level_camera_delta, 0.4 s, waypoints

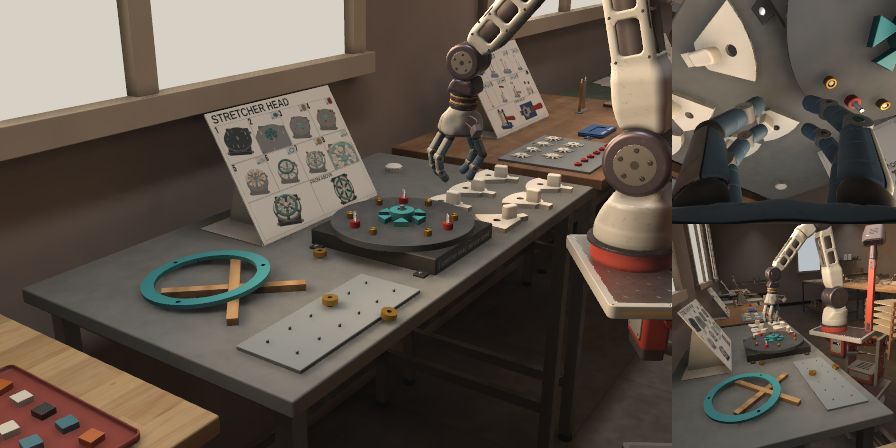R 254 470 1630, -7 99 11, -96 -4 -28, 41, tips 18 -28 147, 18 29 147, -18 29 147, -18 -29 146. Base. Camera 584, -1 34 94, 100 2 0

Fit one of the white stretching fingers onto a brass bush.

R514500553503565498499t500500500i500499500m500500500r500500500 B500500500
